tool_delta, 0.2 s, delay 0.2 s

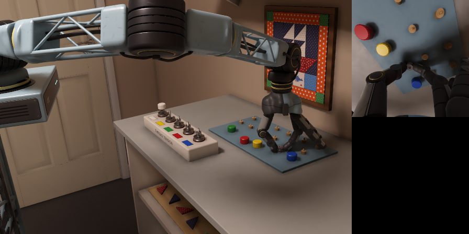R 284 508 1055, 0 100 0, 100 0 -6, 13, tips 0 -21 175, 30 121 161, 0 16 178, -30 117 163. Base. Camera 541, -3 35 94, 100 8 0

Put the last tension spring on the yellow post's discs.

R509486461500500499487t500507498i500488509m500490496r500492506 B500500500
